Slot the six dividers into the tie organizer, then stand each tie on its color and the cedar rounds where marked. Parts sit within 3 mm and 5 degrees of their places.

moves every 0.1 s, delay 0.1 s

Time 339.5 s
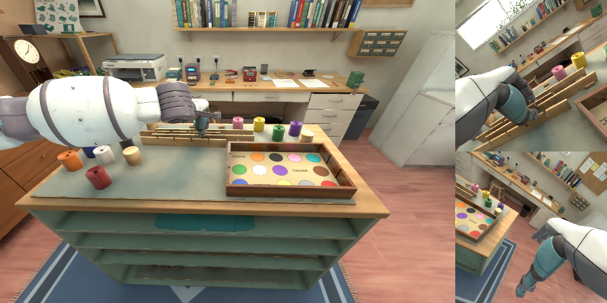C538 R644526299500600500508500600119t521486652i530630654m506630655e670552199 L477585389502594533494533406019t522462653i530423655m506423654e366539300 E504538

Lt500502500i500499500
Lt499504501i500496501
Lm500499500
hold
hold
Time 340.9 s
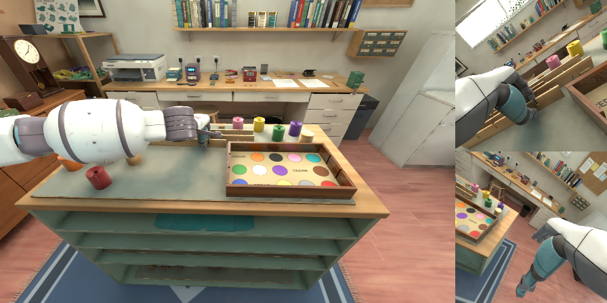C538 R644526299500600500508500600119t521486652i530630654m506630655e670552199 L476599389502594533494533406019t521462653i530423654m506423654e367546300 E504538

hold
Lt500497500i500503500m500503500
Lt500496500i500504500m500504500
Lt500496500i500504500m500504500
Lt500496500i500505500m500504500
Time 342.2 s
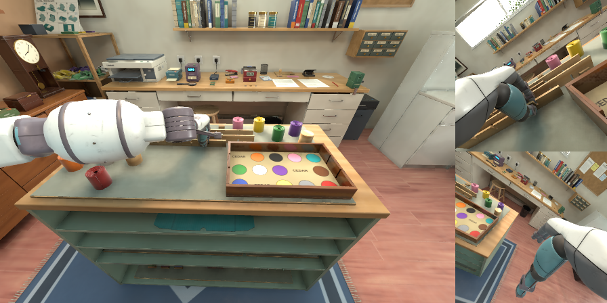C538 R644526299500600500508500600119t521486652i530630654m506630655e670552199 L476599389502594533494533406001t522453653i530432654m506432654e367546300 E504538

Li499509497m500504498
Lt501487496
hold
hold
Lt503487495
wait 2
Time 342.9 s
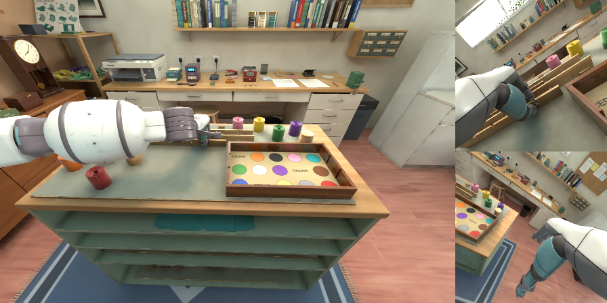C538 R644526299500600500508500600119t521486652i530630654m506630655e670552199 L476599389502594533494533406000t521453653i529432654m506432654e367546300 E504538

Lt502487496
hold
hold
hold
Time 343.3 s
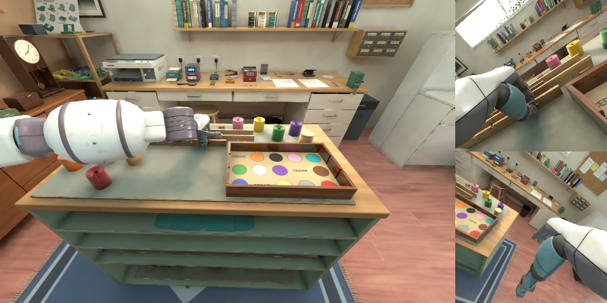C538 R644526299500600500508500600119t521486652i530630654m506630655e670552199 L476599389502594533494533406000t522453653i529433654m506432654e367546300 E504538

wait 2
L500491500
L501481500
L506466499499500500500e503483503
L513457497498500500500e508477507
L527455493497500500500e519474515
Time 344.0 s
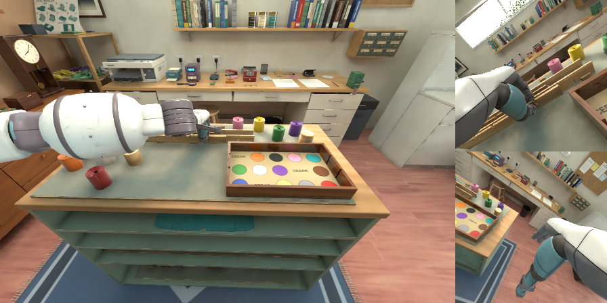C538 R644526299500600500508500600119t521486652i530630654m506630655e670552199 L477592388502595532494532406000t522453653i529433654m506432654e367543300 E504538

L540466488496499500500e531479523
L552477485496499500500e540484528
L556487484496499501500e544489529
L558494484497500501500e547492528
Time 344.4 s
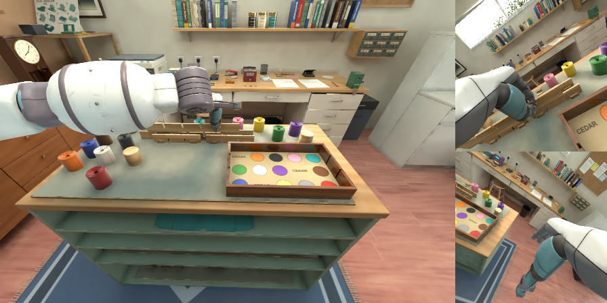C538 R644526299500600500508500600119t521486652i530630654m506630655e670552199 L492578384502596528495528404000t522453653i529433654m506432654e378535308 E504538

L558498483497500501500e551496527
L558499483496499500500e551494524
L558500483496499500500e554495522
L558499484497499500500e553495519
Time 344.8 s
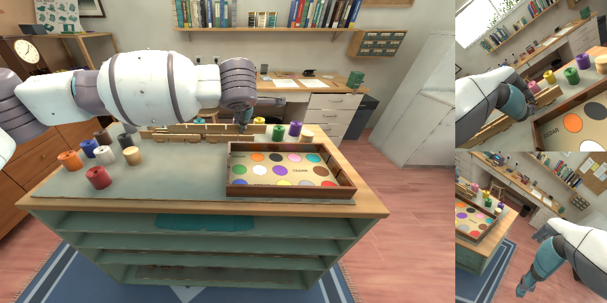C538 R644526299500600500508500600119t521486652i530630654m506630655e670552199 L515576377501597523495523403000t522453653i529433654m506432654e398532319 E504538

L558501482497500500500e557499517
L558499483497500500500e556498514
L557500483497500500500e557497511
L557501483497500500500e557497508
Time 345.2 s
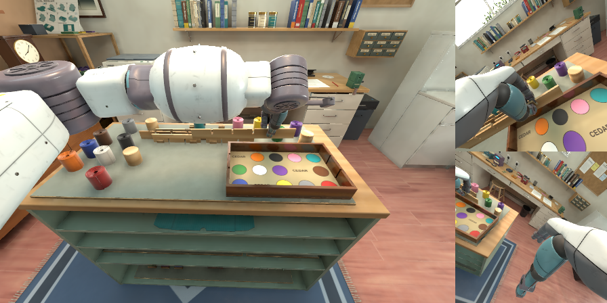C538 R644526299500600500508500600119t521486652i530630654m506630655e670552199 L538576370501598519496519402000t522453653i529433654m506432654e420531326 E504538

L556502483497499500500e557501506
L551505485497499500500e552502503
L543508488498500501500e544504501
L528509492499500500500e528504500
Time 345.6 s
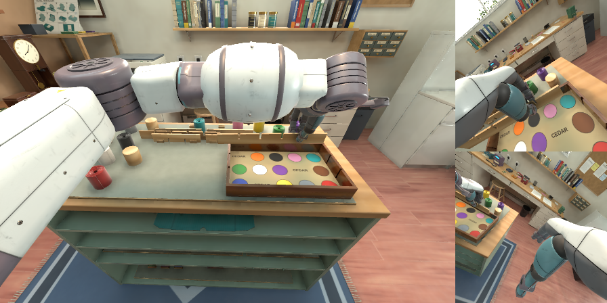C538 R644525299500600500508500600119t521486652i530630654m506630655e670552199 L561577363500599514497514401000t522453653i529433654m506432654e443530329 E504538

L515512495499500500500e514508500
L505508499e504505500
Le501502500
hold
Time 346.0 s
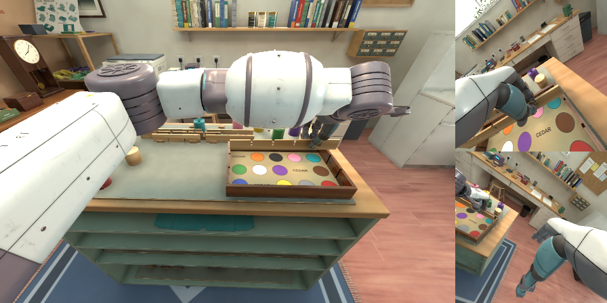C538 R644525299500600500508500600119t521486652i530630654m506630655e670552199 L569581361500599512497512401000t522453653i529433654m506432654e452532329 E504538

hold
hold
hold
L499504500499501499500
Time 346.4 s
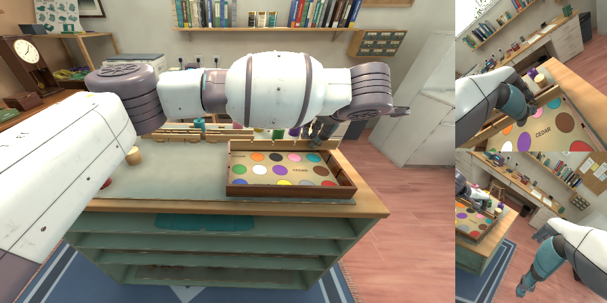C538 R644525299500600500508500600119t521486652i530630654m506630655e670552199 L569581361500599512497512401000t522453653i529433654m506432654e452532329 E504538

L499509501497501499500
L499510502
L500508501
hold
